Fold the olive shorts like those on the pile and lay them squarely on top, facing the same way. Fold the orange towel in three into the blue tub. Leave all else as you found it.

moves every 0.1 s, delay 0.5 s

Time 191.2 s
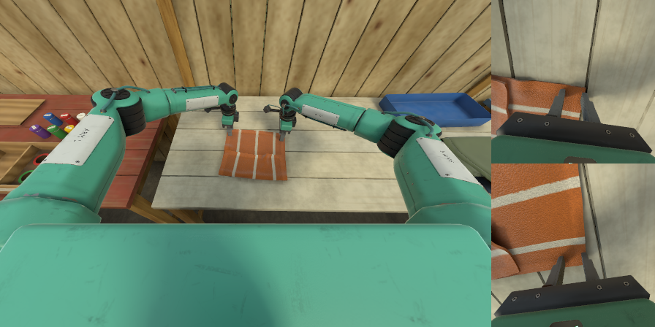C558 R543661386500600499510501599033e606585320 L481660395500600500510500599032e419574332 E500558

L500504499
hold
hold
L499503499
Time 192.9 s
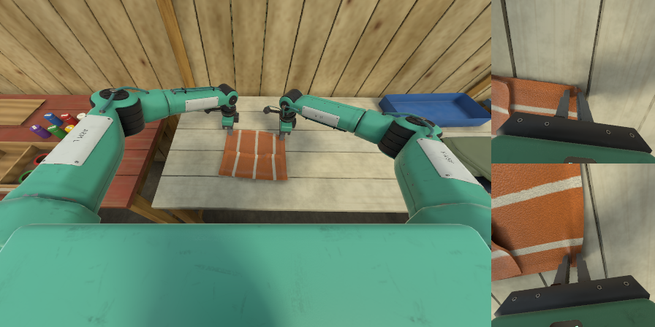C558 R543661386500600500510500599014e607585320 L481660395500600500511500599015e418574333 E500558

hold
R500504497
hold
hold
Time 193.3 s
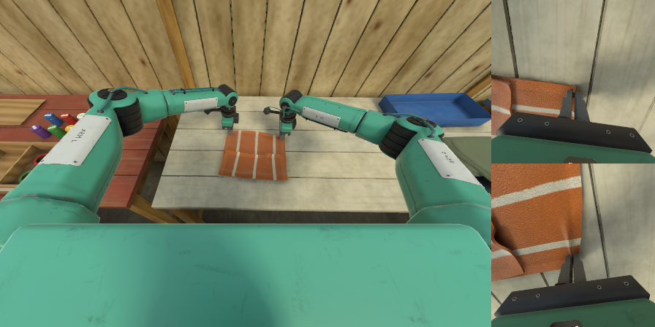C558 R542661385500600500510500600004e608585320 L481660394500600501511499599006e417574332 E500558

hold
R500500497 L498500497499499501500
R500496496499501499500 L498496496
R500492495 L499493495499500500490
R499489494 L499489495500500500500
R499487494501500500500 L499487494
R499487493 L499487493
R499487492501500500500 L499487492
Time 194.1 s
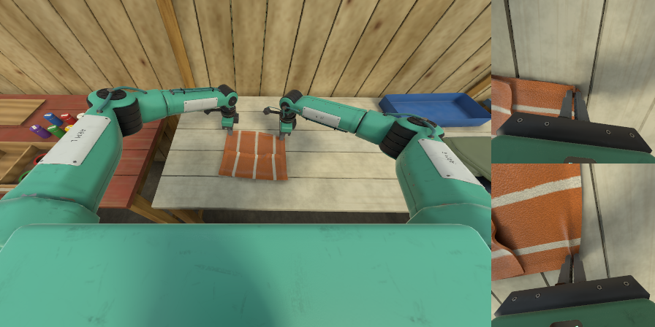C558 R542661384500600500510500600004e608585319 L481660393500600500510500599005e417574332 E500558

R499486491 L499487491501500500500
R499486489501500500500 L499486489
R498487486 L498486487501500500500
R498487484502501500500 L498487485502500500500
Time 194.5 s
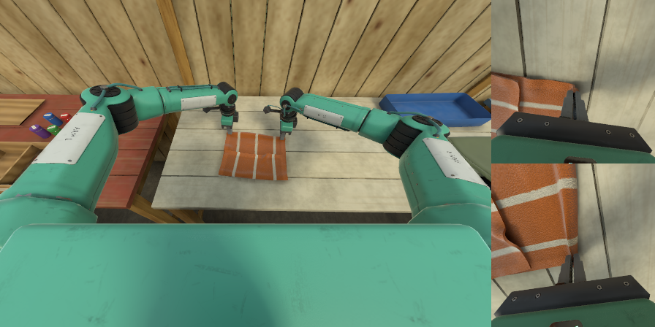C558 R542658382501600499510500599004e610583319 L480656391500600500510500599003e414571332 E500558

R498487484 L498488484e488490497
R498488482502500499500 L498488482502500499500
R498490481502500499500 L498490481502500499500
R498492480503500500500 L498491480502500500500
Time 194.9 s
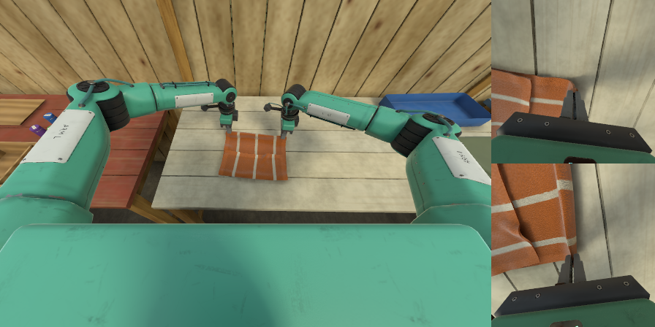C558 R542651378501600501510499599004e613581317 L480650387499600501510499599003e410568331 E500558

R498494479503500500500 L497493479503500500500
R498495478503500500500 L498495479504500499500
R498496478503500499500 L498497479504500499500
R497499478504500499500 L498499478503500500500e491497496
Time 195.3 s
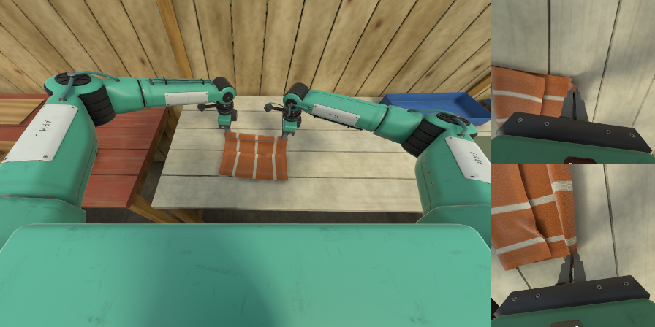C558 R541645371501600504511496599004e617579315 L479644381500600504510496599003e404562330 E500558

R497501479504500499500 L497500479504500500500e491496496
R498502480505500500500 L498502480504500499500
R498504481505500500500 L498505481504500499500
R498506482505500499500 L498506482505500500500
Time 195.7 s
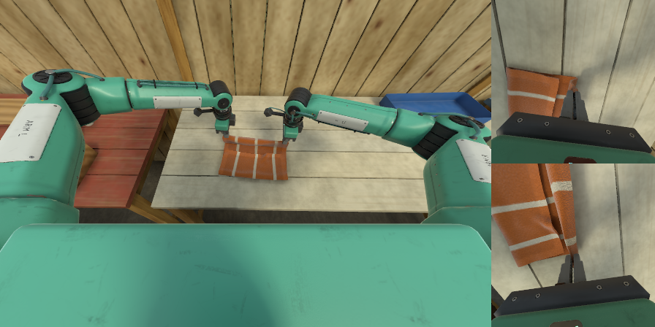C558 R541643362501600509511491599004e622578312 L478641372501600509510491599003e398560328 E500558

R498508483505500499500 L498507483505500500500
R499508485505500499500 L498508485505500499500
R499509486505500499500 L499509486505500499500
R498510488505500500500 L499510488505500500500
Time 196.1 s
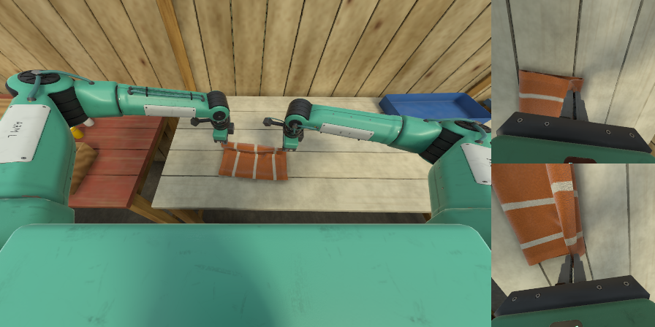C558 R540643353502599515510485598004e625579310 L477642363501599514510486598003e393560326 E500558

R498510490505500500500 L499511490505500500500
R499510492505500499500 L499510492505500500500
R500510493505500499500 L499509493505500499500
R499509494505500500500 L499509494504500499500e500506499
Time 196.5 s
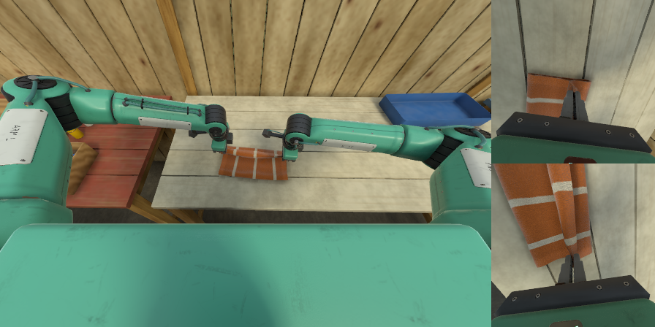C558 R539647346503597522510478597004e627582307 L477646356502598522510478597003e390562324 E500558

R499508495504500500500 L499509495504500499500e502505500
R500508497504500499500 L500508496504500500500
R500507497504500499500 L500507497504500500500
R500503498 L499504498
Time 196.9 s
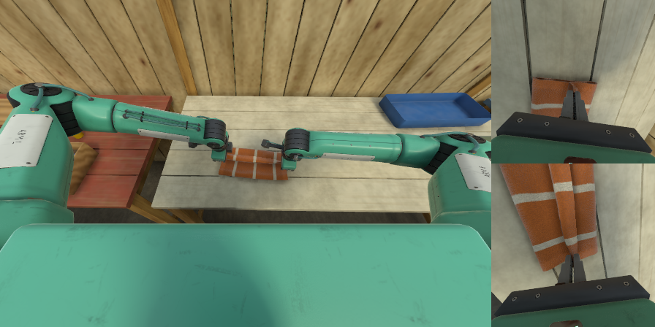C558 R539652342504596529510470595004e627585306 L476650352502596529510471595003e389565323 E500558

hold
hold
hold
hold
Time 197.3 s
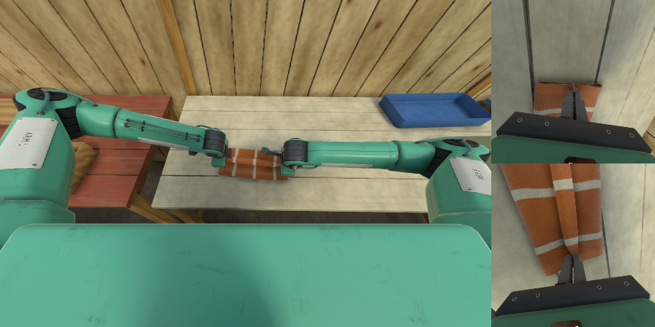C558 R538656340504593535510464593004e627588304 L476654350503594535509465593003e389568323 E500558

R499498499 L500499499
R500496500500500501512 L500497499500500500513
R500496501498500501500 L499497501498500500500
R500496502495500501520e499492504 L499497503495500501518
R500496504492500501500 L500496504492500501500
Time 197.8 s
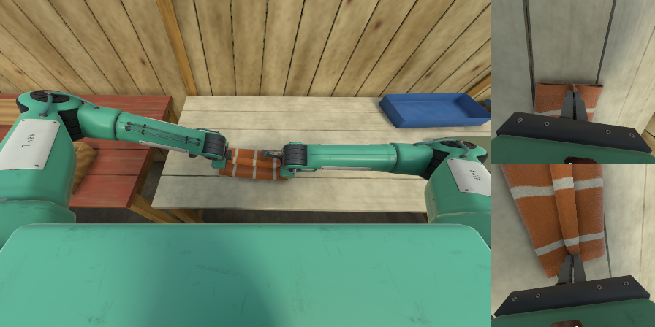C558 R538657340504593537510463592004e627589304 L476655350504593537509463592003e389569323 E500558

R500496504491500501517 L501496504491500501518
R500497502491500501500 L501497503491500501500
R500498501491500501518 L500497502491500500518
R500499501491500501500 L500498501491500501500
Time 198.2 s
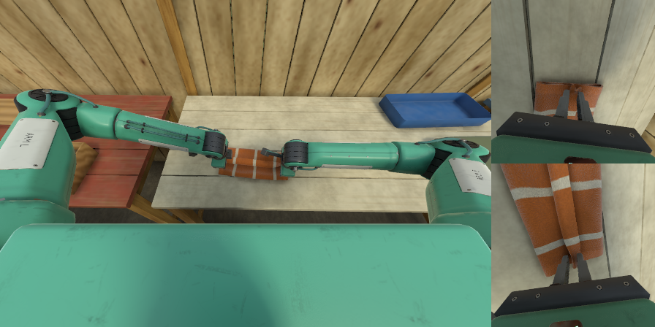C558 R538656340503594535510465593026e627588304 L476654350503594535509465593026e389568323 E500558

R499499500492500501510 L500500500492500501509
R500500500492500501500 L500501500492500501500
R500501500493500501500 L499501500493500500500
R500500500
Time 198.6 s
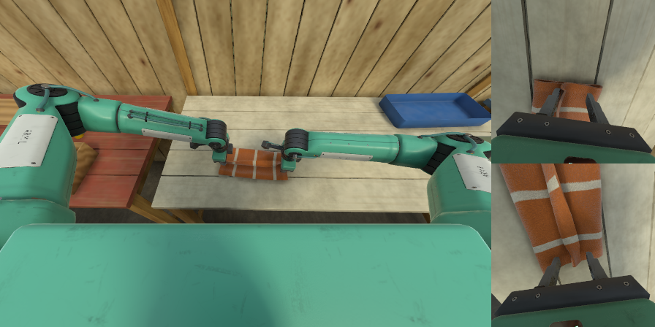C558 R539655342502598521511478597062e627585306 L476654352502598521510479597062e390566324 E500558

L500499499499500500500
L500499499
hold
hold
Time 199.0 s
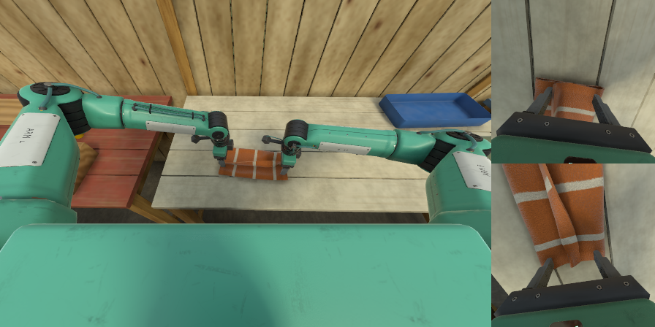C558 R539655343501600509511491599080e626584307 L476654353500600509510491599080e392565325 E500558

R497501500497499500500 L502500498498500500500
R494502501495499500500 L505501497496500501500
R494502501495500500500 L506501496495500501500
R494502500495500500500 L506501496495500500500e509501504
R495502498495500500500 L505501496496500500500
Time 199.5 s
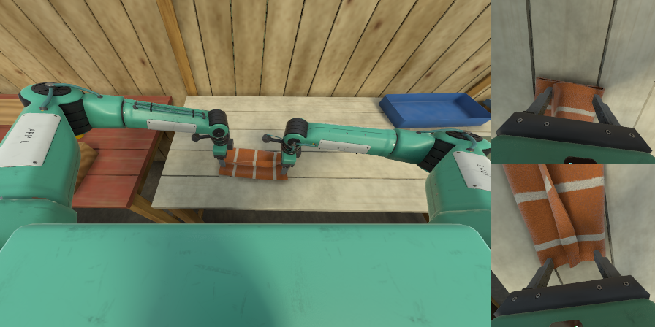C558 R539655343500600507511493599080e626584307 L476654353501600506510494599080e393566325 E500558

R496501497495500501500 L504501495496500501500
R497500497 L502501493
R497500496499500500500 L502501492499500500500
R497500493 L502501491
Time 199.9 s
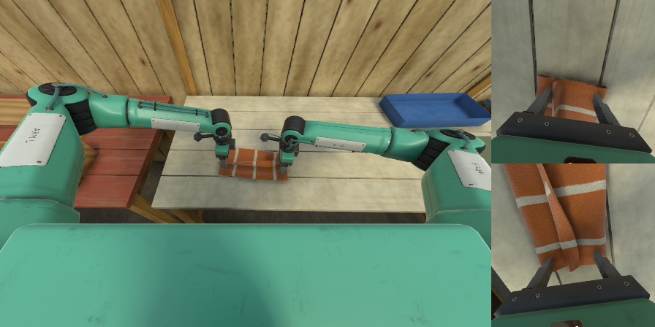C558 R537656343500600501510499599080e623585309 L478655352500600501510499599080e395567326 E500558

R498500492 L502500490
R499500492 L501500490
R498500491 L500500490
R498499490 L499500489
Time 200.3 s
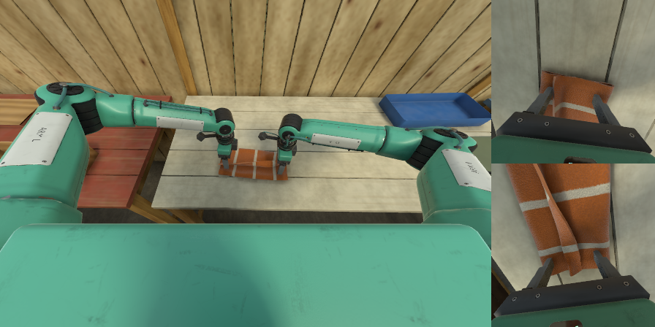C558 R535657343499600495510505599080e621586310 L480655350499600495510505599080e398567327 E500558

R498499489 L499499489
R498499488 L499499489
R498499487 L499499488
R498499486 L499499488
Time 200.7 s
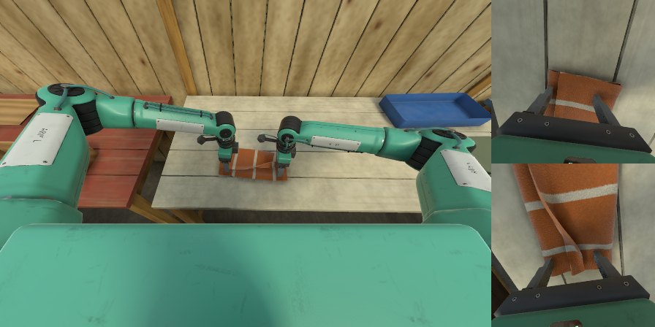C558 R534657340500600494510506599080e621587310 L481656346499600495510505599080e397568327 E500558

R498500485 L498499488
R498500486 L498500487e500498500
R499499486 L499500488
R499499486 L499499489
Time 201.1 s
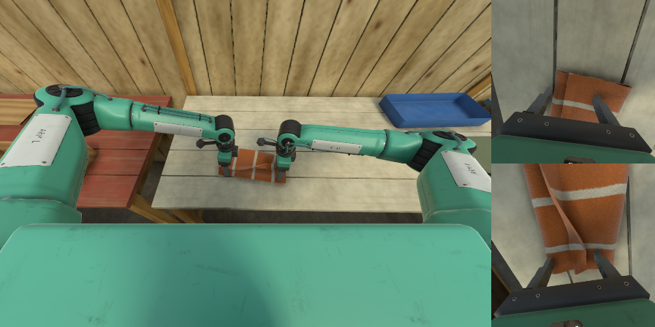C558 R534657336500600495510505599080e622587309 L481656342499600495510505599080e396568327 E500558

R499499486 L498499489
R499499486 L499499489
R499499487 L499499489
R498499488 L499499490
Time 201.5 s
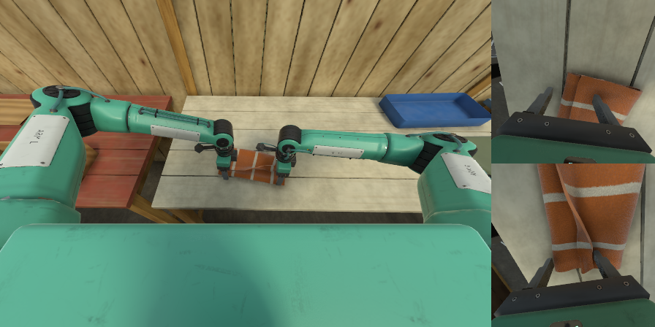C558 R533657330500600495510506599080e623588308 L480656337499600495510505599080e395567326 E500558

R498499489 L498499492
R499499490 L498499493
R499499492e500498501 L499499494
R499499494 L500499495
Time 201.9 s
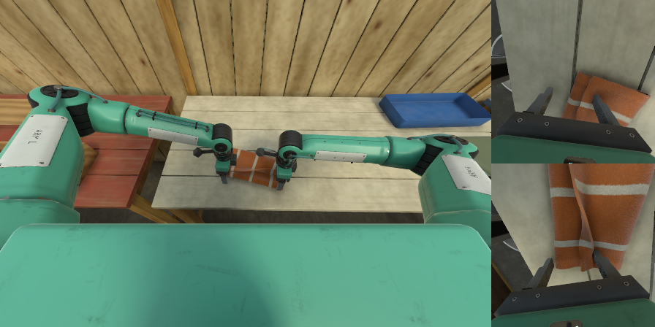C558 R533657324500600494510506599080e624589307 L480656332499600495510505599080e394568326 E500558

R499499496500500500496 L500499496500500500496
R500498497
R500497498500500500493 L500497499500500500494
R500495500 L500495499
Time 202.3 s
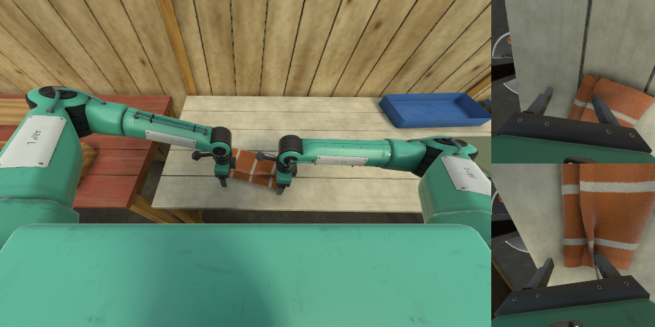C558 R532657319500600494510506599080e624590306 L479656329499600495510505599080e393568325 E500558

R500493500500500500495 L500493500500500500495
R499491500 L500491500
R499489501500500500495 L500490500500500500494
R500489502 L501489500
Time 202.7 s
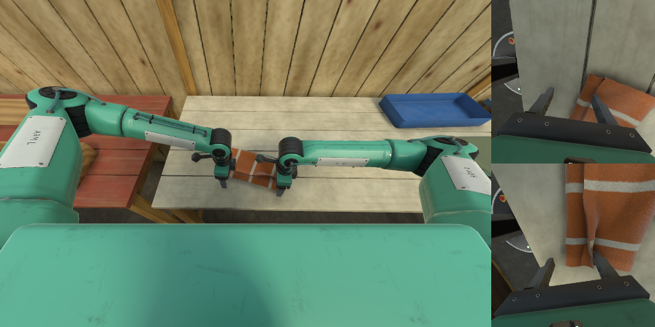C558 R532657318500600494510506599076e624589307 L479656327499600495510505599076e393568325 E500558

R500490503 L501490500
R500494501 L501494500
hold
hold
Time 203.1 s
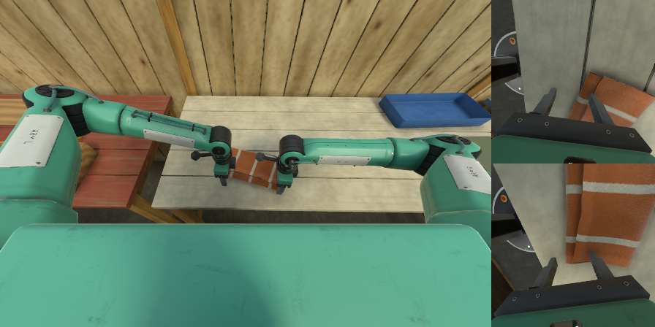C558 R532654318500600494510506599065e624588307 L479653328499600495510505599066e393567325 E500558

hold
R498499500502502500500 L499499504502503500500
R496499501504504499500 L500500510503505499500
R495500501504505499500 L500501514504505499500
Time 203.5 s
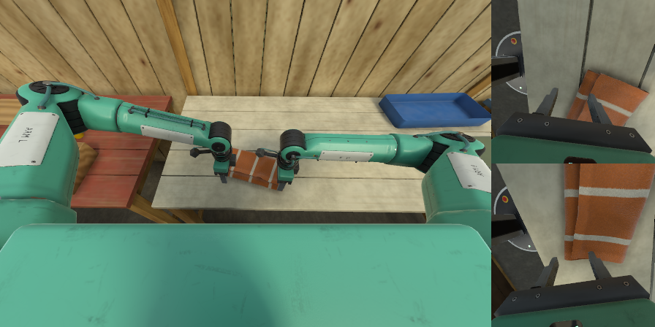C558 R532650319500600494510506599060e624586308 L480650328499600495510505599060e392565325 E500558

R495502501505506499500 L500502515505506499500
R496503501506507499500 L501502515505507499500e501498501
R496504501506508499500 L501503513505508499500e501498501
R498505501505507499500 L501504508505507499500e499500500
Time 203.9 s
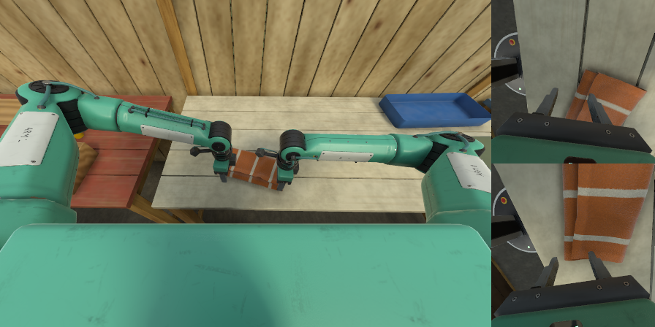C558 R532650320500600496512504599060e624586308 L480650330499600497513503599060e392564325 E500558

R499506501504506499500 L500505504505506499500e501502500
R499508500 L499507501
R500510499501501500500 L500509500
R500510499 L500510499
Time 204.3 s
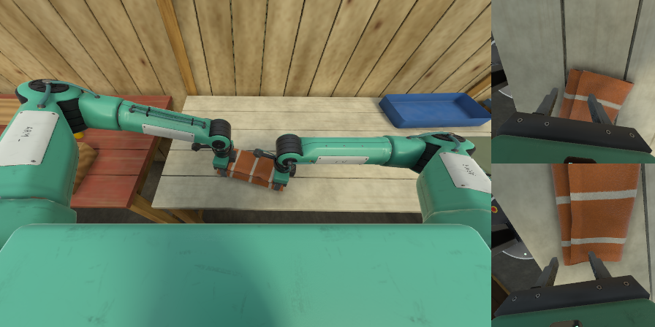C558 R530651320501600504522496598060e622588309 L480651336501600503522497597060e393564325 E500558

R500508500 L500509499
R500504499
hold
L500499499
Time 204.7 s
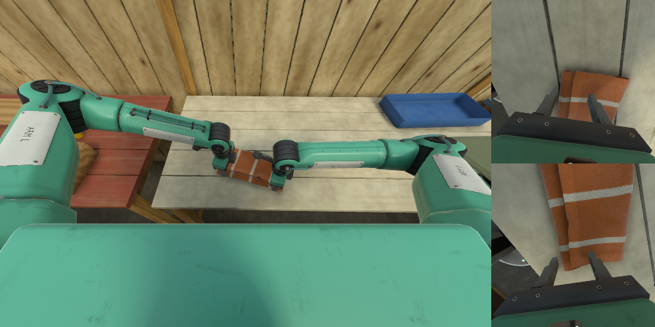C558 R529655321503600508529491595060e620591309 L480654338502600508529491595060e393564325 E500558

R500500499
hold
hold
L499500499
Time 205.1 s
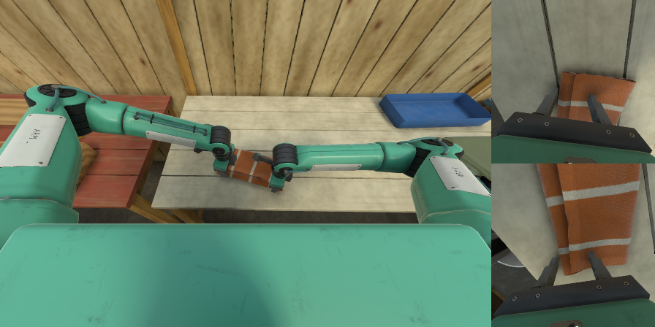C558 R529658321503600508529491595060e620592308 L480657338502600508529491595060e393567325 E500558

R500501499 L500501499
R500502499 L500502499
R500503500 L500502499
R500503500 L500502499
R500502499 L500503499
